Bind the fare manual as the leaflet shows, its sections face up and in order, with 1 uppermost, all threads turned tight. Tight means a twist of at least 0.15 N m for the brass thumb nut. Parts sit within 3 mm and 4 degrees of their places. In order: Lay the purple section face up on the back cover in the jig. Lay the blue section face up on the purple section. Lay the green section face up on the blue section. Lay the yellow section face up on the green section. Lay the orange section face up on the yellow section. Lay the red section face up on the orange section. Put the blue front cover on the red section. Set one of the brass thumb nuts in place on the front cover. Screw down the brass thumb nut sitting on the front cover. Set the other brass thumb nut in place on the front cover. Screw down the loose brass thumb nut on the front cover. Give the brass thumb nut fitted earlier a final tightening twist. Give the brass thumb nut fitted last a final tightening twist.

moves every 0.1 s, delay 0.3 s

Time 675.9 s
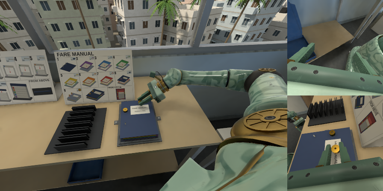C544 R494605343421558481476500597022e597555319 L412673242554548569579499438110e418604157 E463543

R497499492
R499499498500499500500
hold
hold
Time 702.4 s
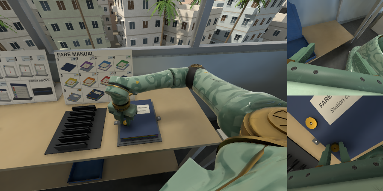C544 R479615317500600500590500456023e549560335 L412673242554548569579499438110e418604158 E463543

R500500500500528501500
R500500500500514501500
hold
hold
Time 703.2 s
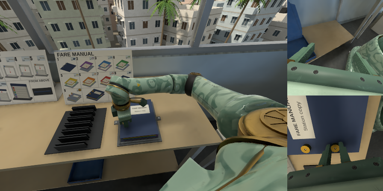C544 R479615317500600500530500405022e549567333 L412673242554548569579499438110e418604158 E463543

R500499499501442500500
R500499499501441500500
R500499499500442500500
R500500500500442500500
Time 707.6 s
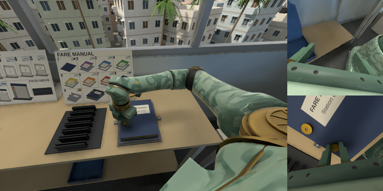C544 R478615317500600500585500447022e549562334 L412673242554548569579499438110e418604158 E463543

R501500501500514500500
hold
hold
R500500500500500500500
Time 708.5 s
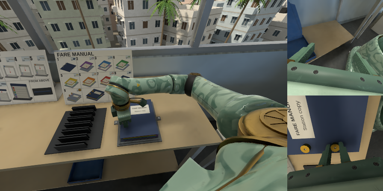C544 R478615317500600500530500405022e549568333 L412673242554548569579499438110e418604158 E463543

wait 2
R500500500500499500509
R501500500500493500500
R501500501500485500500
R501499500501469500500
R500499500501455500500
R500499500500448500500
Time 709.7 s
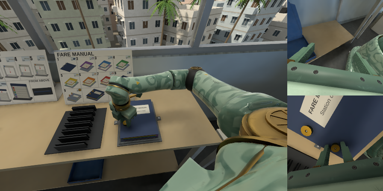C544 R478615318500600500587500452031e549562334 L412673242554548569579499438110e418604158 E463543

R500500500500447500500
R500500499500447500500
R500499499500447500500
R500499500501447500500
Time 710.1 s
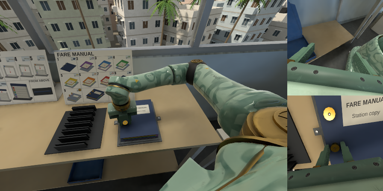C544 R478615318500600500595500531031e549556336 L412673242554548569579499438110e418604158 E463543

R500499500501447500500
R500499499500446500500
R500499500500449500500
R501499500500460500500
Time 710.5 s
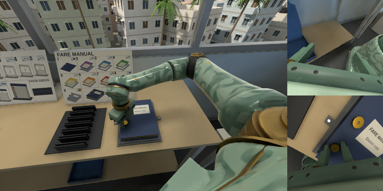C544 R478615317500600500543500591031e547550337 L412673242554548569579499438110e418604158 E463543

R501500500500473500483
R500500500500489500500
R500499500500503500500
R500499500500512500500
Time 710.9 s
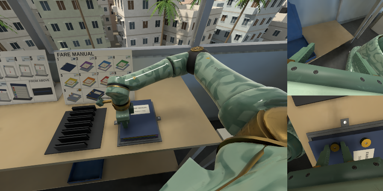C544 R478615318500600500481500598031e547545337 L412673242554548569579499438110e418604158 E463543

R500499500500518500500
R500499500500521500500
R500499500500521500500
R500499500500521500500
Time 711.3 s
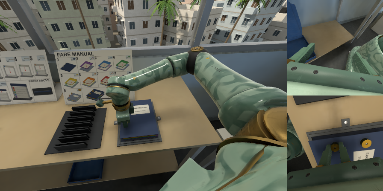C544 R479615317500600500482500598022e547545337 L412673242554548569579499438110e418604158 E463543

R500499500500520500500
R500499500500520500500
R500499500500521500500
R500499500500521501500
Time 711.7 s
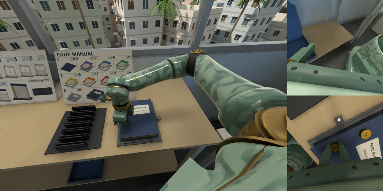C544 R479615317500600500511500599022e547547337 L412673242554548569579499438110e418604158 E463543

R500499501500520501500
R500499501500520500500
R500499501500520500500
R500499501500520500500
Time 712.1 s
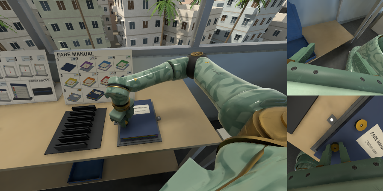C544 R479615317500600500545500590022e547549337 L412673242554548569579499438110e418604158 E463543

R500499501500520500500
R500499501500521500500
R500499501500521501500
R500499501500520501500
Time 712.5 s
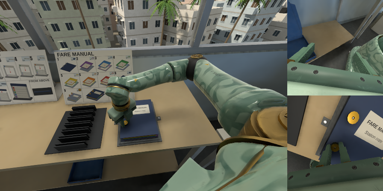C544 R479615317500600500567499574022e548551337 L412673242554548569579499438110e418604158 E463543

R500499501500520500500
R500499501500521500500
R500499501500520501500
R501499501500515501500
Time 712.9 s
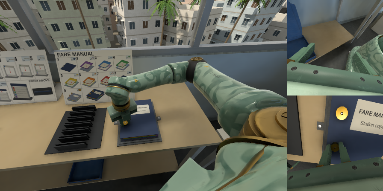C544 R479615317500600500587500550022e548554336 L412673242554548569579499438110e418604158 E463543

R501499501500509500500
R501499501500507500500
R501499501500507500500
R501499501500507500500
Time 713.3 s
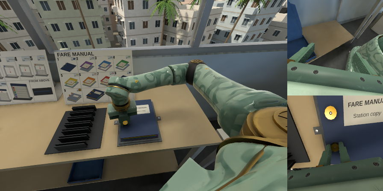C544 R479615317500600500597500523022e549556336 L412673242554548569579499438110e418604158 E463543

R501499501500507500500
R501500500500499500500
hold
R501500500500497500500
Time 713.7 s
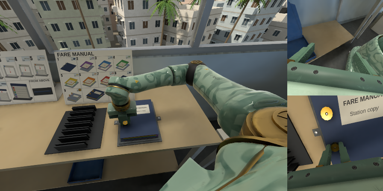C544 R478615317500600500599500513022e549557336 L412673242554548569579499438110e418604158 E463543

hold
hold
R501500500500505500500
R501500500500511500500
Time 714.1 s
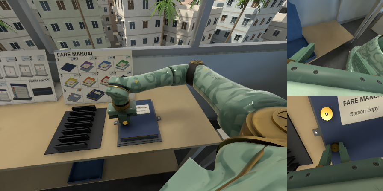C544 R478615317500600500599500515022e549557336 L412673242554548569579499438110e418604158 E463543

R501500500500517500500
R501500500500521500500
R501500500500521500500
R501500500500519500500
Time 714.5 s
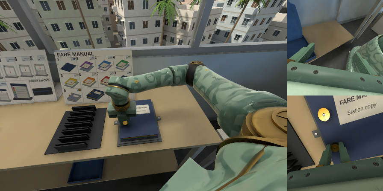C544 R478615317500600500600500504022e549557336 L412673242554548569579499438110e418604158 E463543

R501500499500512500500
hold
hold
R501500500500501500511
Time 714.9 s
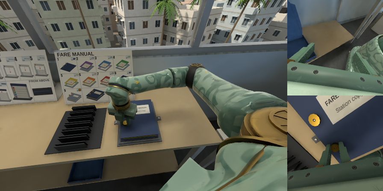C544 R478615317500600500597500476022e549559335 L412673242554548569579499438110e418604158 E463543

hold
hold
R500499499
R500498499500498500500
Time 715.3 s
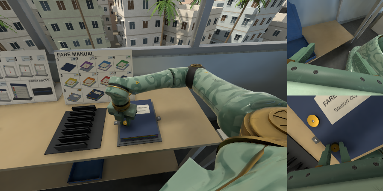C544 R478615317500600500597500475024e549560335 L412673242554548569579499438110e418604158 E463543

R500494500500488500500
R500489501500476500500
R499487505500469500500
R498488511500466500500
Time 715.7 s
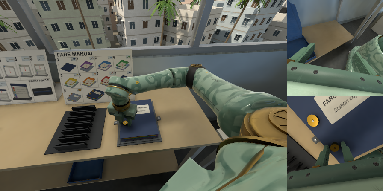C544 R479615317500600500598500478033e549560335 L412673242554548569579499438110e418604158 E463543

R498493517500464500500
R497497522500462500500
R497500524500461500500
R496500523501461500500
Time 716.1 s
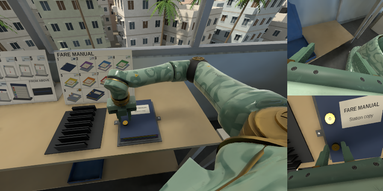C544 R478610321500600500597500525033e549553336 L412673242554548569579499438110e418604158 E463543

R496500523501463500500
R497500521501465500500
R498502514500468500500
R499504507500473500500
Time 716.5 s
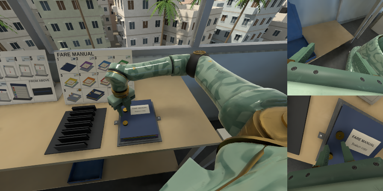C544 R477610330500600500572500570033e548548337 L412673242554548569579499438110e418604158 E463543

R500503503501484500500
R501501500501494500500
R500500499500498501500
R500499500
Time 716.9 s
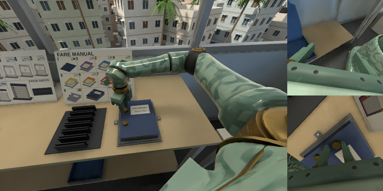C544 R475612337501600500528500596033e547546337 L412673242554548569579499438110e418604158 E463543

hold
hold
R502503501
R503506501500500500497
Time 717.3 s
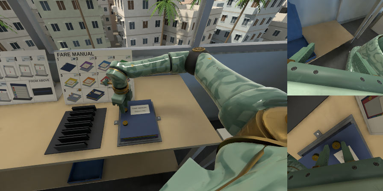C544 R475612337500600500525500597033e547545337 L412673242554548569579499438110e418604158 E463543

R502507501
R501507500500500500484
R500505500
R501505500
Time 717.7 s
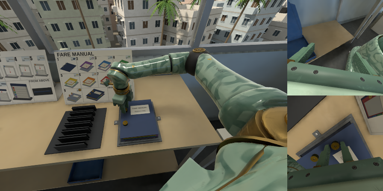C544 R476613337500600500525500597030e548546337 L412673242554548569579499438110e418604158 E463543

hold
R501505500500500499500
hold
hold
R501505500500503500500
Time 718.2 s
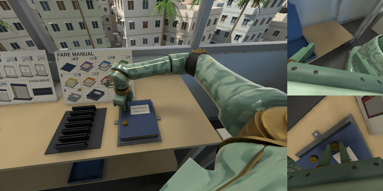C543 R476614337499600500525500597022e548547337 L412673242554548569579499438110e418604158 E463543

R501505500500507500500
R501504500500512500500
R501504500500517500500
R501504500499521500500
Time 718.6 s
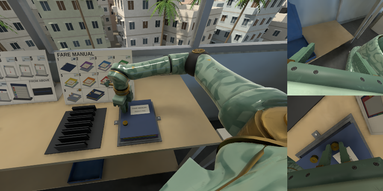C543 R476614337500600500528500596022e548547337 L412673242554548569579499438110e418604158 E463543

R501504500499521499500
R501503500500516499500
R501503500500512500500
R501503500500509500500
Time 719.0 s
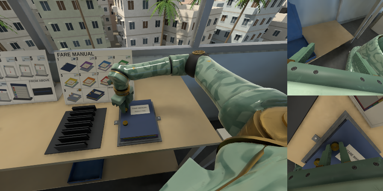C543 R476614337499600500548500588022e548548337 L412673242554548569579499438110e418604158 E463543

R501502500500508500500
R501502500500508500500
R501502500500509500500
R501502500500514499500
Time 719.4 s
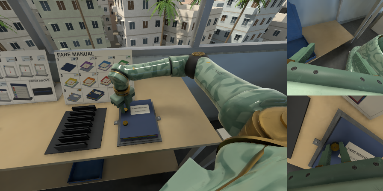C543 R476615337500600500563500577023e548549337 L412673242554548569579499438110e418604158 E463543

R501502500500519499500
R501502501500521500500
R501502501500521500500
R501501501500521500500
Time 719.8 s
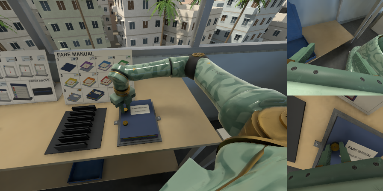C544 R476615337500600500574500568023e548550337 L412673242554548569579499438110e418604158 E463543

R501501500500522500500
R501501500500521500500
R501501500500521500500
R501501501500516500500
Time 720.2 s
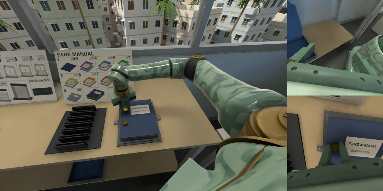C544 R476615337500600500591500542022e548552337 L412673242554548569579499438110e418604158 E463543

R501501501500511500500
R501501500500509500500
R501501500500508500500
R501501500499508500500
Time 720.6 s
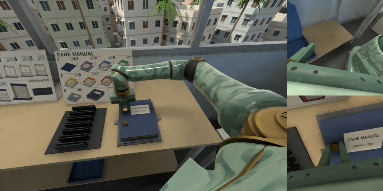C544 R476615337500600500599500516023e549554336 L412673242554548569579499438110e418604158 E463543

R501501500499509499500
R501501500500508499500
R501501500500508500500
R501501500500508500500
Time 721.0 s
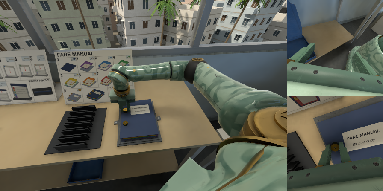C544 R476615337500600500600500505023e549554336 L412673242554548569579499438110e418604158 E463543

R501501500500508500500
R501501500500508500500
R501501500500509500500
R501501500500513500500
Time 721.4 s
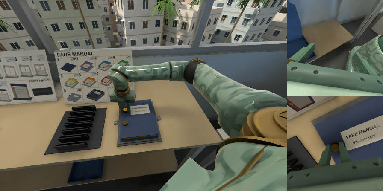C544 R476615337500600500600500494023e548555336 L412673242554548569579499438110e418604158 E463543

R501500500500518500500
R501500500500521500500
R501500499500521500500
R501500499500520500500
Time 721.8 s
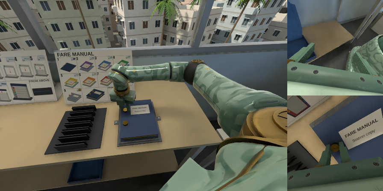C544 R476615337500600500598500480023e549556336 L412673242554548569579499438110e418604158 E463543

R501500500500521500500
R501500500500522500500
R500499500500497500500
hold
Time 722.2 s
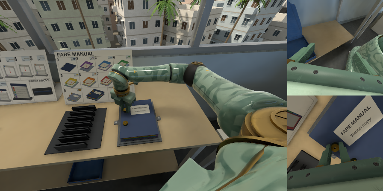C544 R476615337500600500589500454022e549558335 L412673242554548569579499438110e418604158 E463543

hold
hold
hold
R500499499500506500500
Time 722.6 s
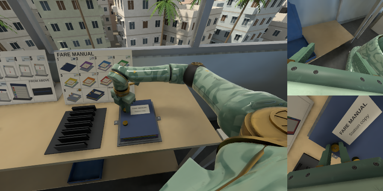C544 R476615337500600500584500446022e549558335 L412673242554548569579499438110e418604158 E463543

R500499499500512500500
R501500500500518501500
R501500500500521501500
R501500500500517500500
R500500499500510500500
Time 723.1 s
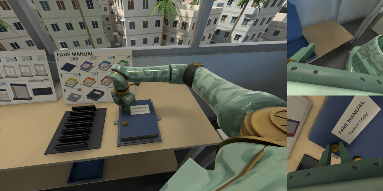C544 R476615337500600500580500440022e548559335 L412673242554548569579499438110e418604158 E463543

R500500500500507500500
R500500500500507500500
R500500500500507500500
R500500500500506500500
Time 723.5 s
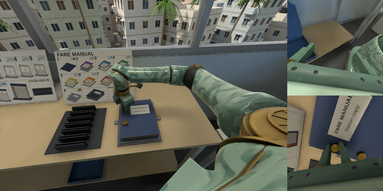C544 R476615337500600500564501423023e549560335 L412673242554548569579499438110e418604158 E463543

hold
hold
R500500500500501500510
hold
